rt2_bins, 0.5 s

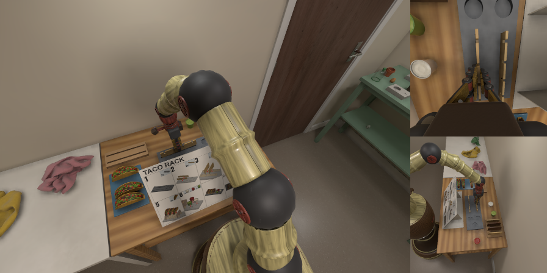R 612 169 63, -6 -7 -100, -99 -15 7, 5. Base. Camera 51 175 888, 58 -16 -80, -26 -97 0

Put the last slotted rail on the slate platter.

0 130 129 126 129 127 128 255 128 128 128
